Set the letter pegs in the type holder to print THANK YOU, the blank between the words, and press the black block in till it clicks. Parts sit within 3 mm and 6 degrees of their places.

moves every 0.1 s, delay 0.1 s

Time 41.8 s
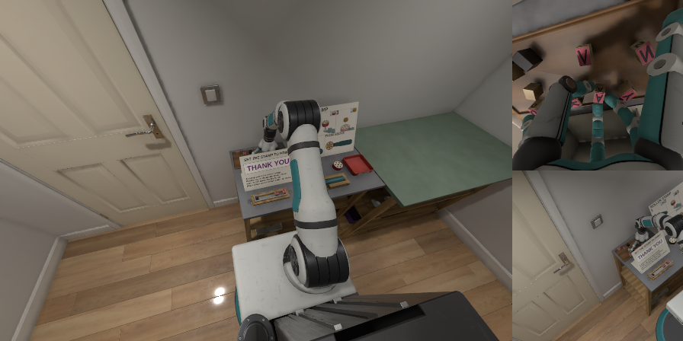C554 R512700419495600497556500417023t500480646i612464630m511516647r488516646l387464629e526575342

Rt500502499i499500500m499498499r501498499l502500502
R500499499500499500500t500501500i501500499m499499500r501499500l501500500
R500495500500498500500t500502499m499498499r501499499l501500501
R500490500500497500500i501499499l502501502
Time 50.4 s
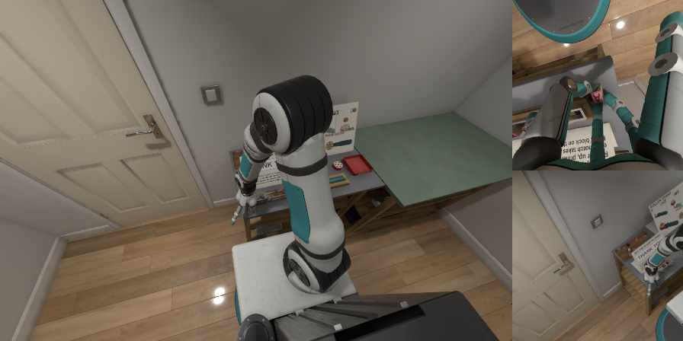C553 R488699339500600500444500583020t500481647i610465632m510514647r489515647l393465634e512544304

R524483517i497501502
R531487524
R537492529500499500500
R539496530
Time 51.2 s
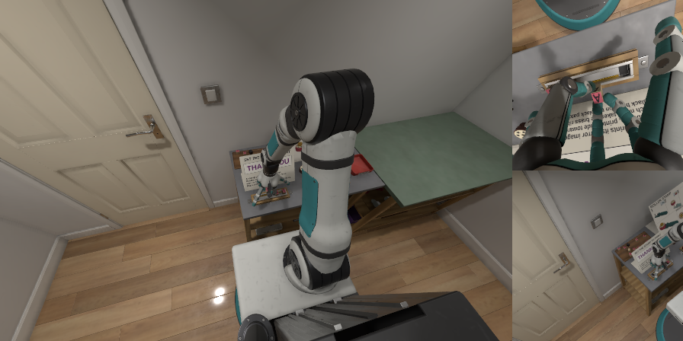C554 R513691359499600499443500582020t500481647i606466635m510514647r489515647l395466635e526542307

R511500507
Ri499500501m499500500
hold
hold
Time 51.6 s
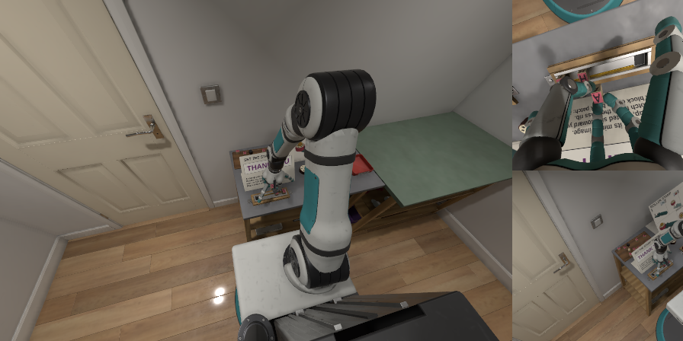C554 R518692363500600500442500582020t500481647i606466635m510514647r489515647l395466635e528543309

hold
hold
R501500498
R502500496
R503502492499500499500
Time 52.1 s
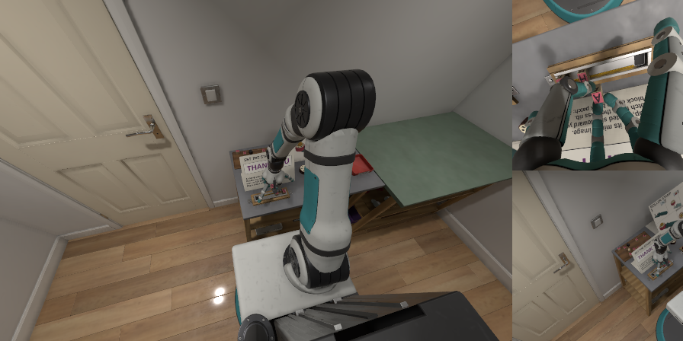C554 R518692363500600500442500582021t500481646i605466635m510514647r489515647l395466635e528543309

R503504488
R503507488499499499500
R503508490499499499500
R502506494
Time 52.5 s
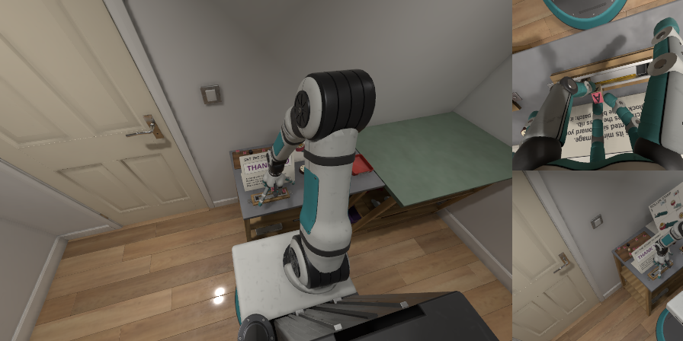C553 R519694359502600499442502581021t500481646i605466635m510514647r489515647l395466635e528543309

R501503497
R501503499
R501503499
R501502498
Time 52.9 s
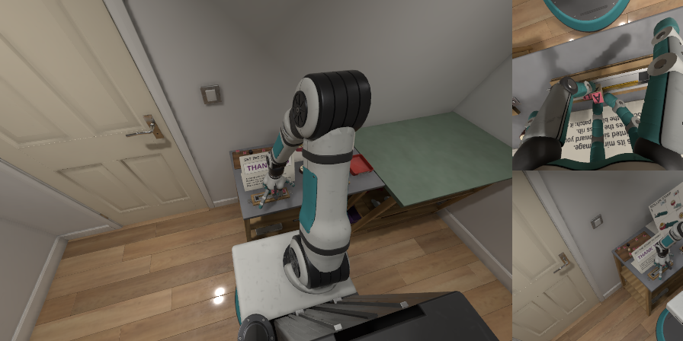C553 R519696358502600498442503581021t500481646i605466635m510514647r489515647l395466635e527544311

R501501497
hold
R501501498
R501502498
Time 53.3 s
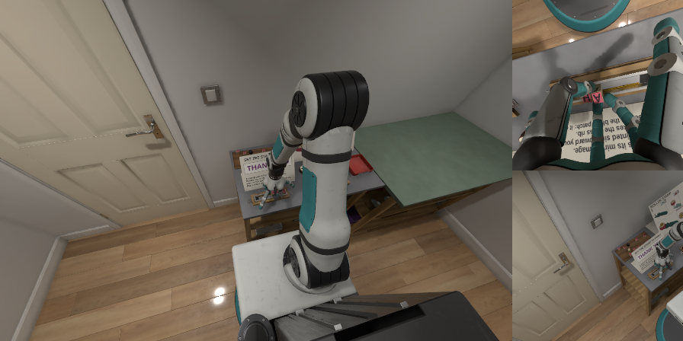C553 R519697357502600498442503581021t500481646i605466635m510514647r489515647l395466635e527544311

R501503499
R502503500
R503503500
R504501500
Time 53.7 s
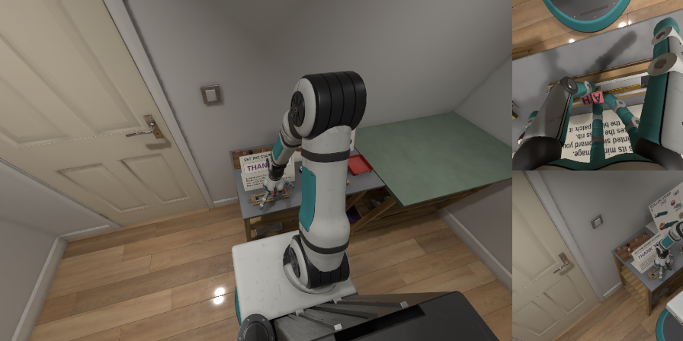C554 R519698357502600498442503581021t500481646i605466635m510514647r489515647l395466635e527545313

R506501500
R507501501r499497500
R508500501
R508500501
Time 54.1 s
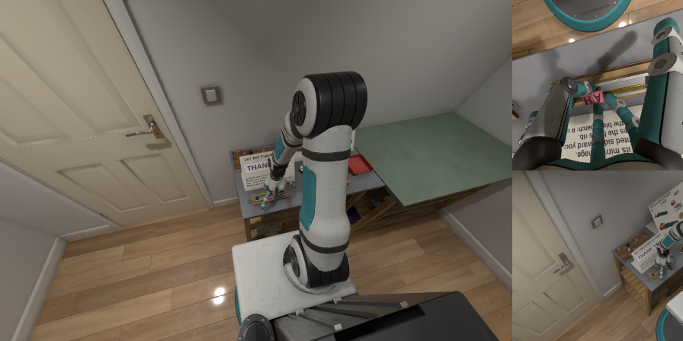C553 R521699357502600498442502581020t500481647i605466635m511514647r491515646l395466635e528545313

R508501501
R507501501
R508501501
R508501501
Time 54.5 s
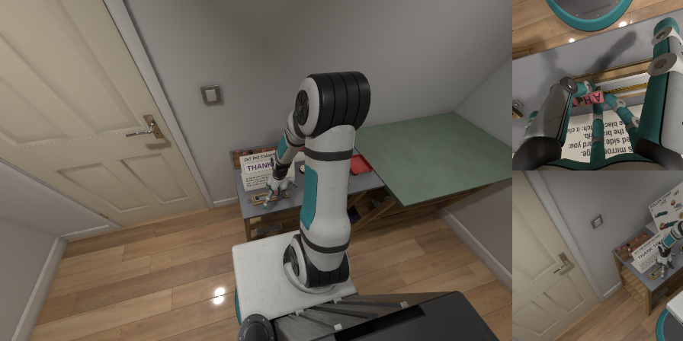C553 R523699358502600498442502581020t500481647i605466635m511514647r491514646l395466635e529545313

R507501501r499498500
R505501500t500501500m499500500r500499500
Rt500499500m500501500r500501500
Rr499501500
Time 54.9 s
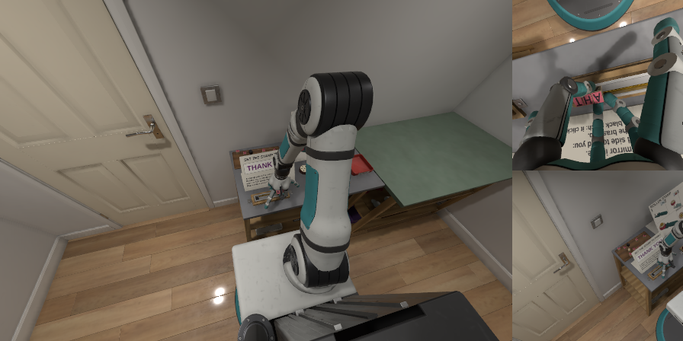C553 R526699359502600498442502581020t500481647i605466635m511514647r491514646l395466635e530545314

R502501499t500499500m501501500
Rt500499499m501502500r498501500
Rt500497500m502504500r496503501
Rt500496500m503505500r495505501
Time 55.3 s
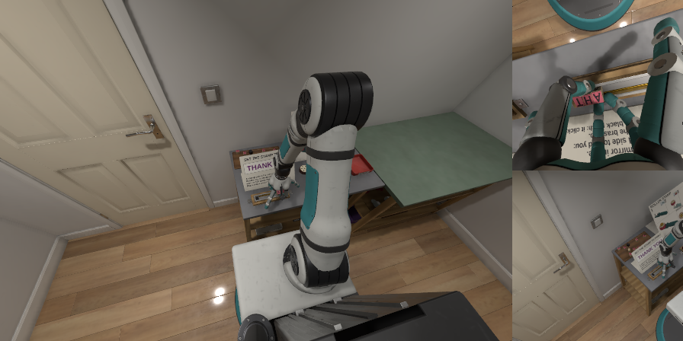C553 R526699359502600498442502581022t500479647i605466635m512514647r491515645l395466635e531545314

R501500500t500497500m503506500r495505501
Rt500499500m503506501r495505502
Rr495504502
Rr496504502
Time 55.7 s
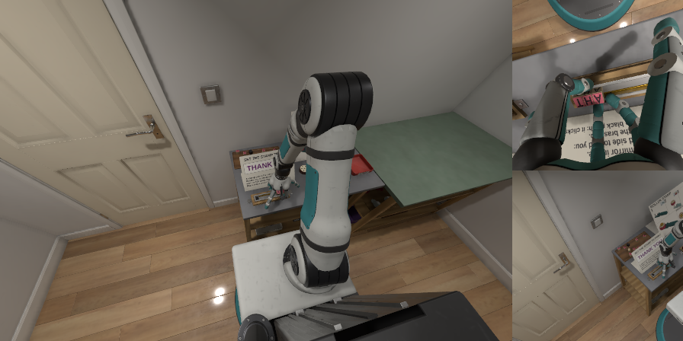C553 R526699359502600498442503581029t500476647i605466635m514517645r488518645l395466635e530545314

Rm502504502
Rm502504502
Rr497503502
R501499500m501504503r498502502
R501495500500501500500m501505503r502498500
